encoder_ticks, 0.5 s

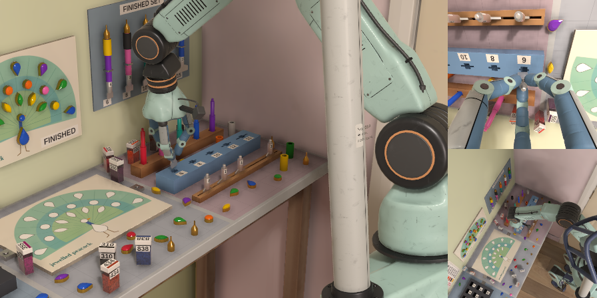R joints -22 27 94 -17 51 -44, 480 154 82, 4 -16 -99, 24 96 -14, 7, tips 0 -10 146, 10 6 147, -10 6 146. Torso joints 209. Camera -739 886 733, 74 -53 -41, -57 -82 2
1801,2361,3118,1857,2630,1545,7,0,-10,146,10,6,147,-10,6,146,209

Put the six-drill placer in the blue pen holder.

1808,2359,3140,1868,2592,1532,0,0,-1,142,-2,-1,139,2,-1,139,209
